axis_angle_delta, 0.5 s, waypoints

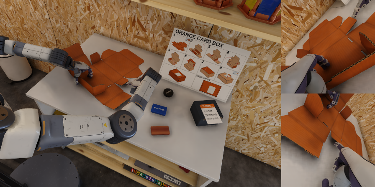R 662 -169 8, 13 -16 -98, 13 98 -14, 63, tips 16 15 107, 27 144 96, 6 44 74, -10 40 66, -21 39 60. L 505 123 19, -6 0 -100, -100 -2 6, 71, tips 15 -2 124, 23 -90 125, 6 -88 124, -10 -40 65, -21 -39 59. Base. Camera 124 -576 823, 52 38 -77, 67 -74 8

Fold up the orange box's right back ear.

right position: 0.2 3.3 1.7; rotation: -0.85 0.49 -0.19 1.9; gripper: 6.4; thumb: 0.0 0.0 0.0; index: 0.0 0.0 0.1; middle: 0.0 0.0 0.0; ring: 0.0 0.0 0.0; little: 0.0 0.0 0.0
left position: -0.3 0.1 -1.0; rotation: 0.13 0.99 -0.01 2.2; gripper: 7.0; thumb: 0.0 -0.1 0.0; index: 0.0 -0.3 0.1; middle: 0.0 0.2 0.1; ring: 0.0 0.0 -0.1; little: 0.0 0.0 0.0
base: 0.0 0.0 0.0
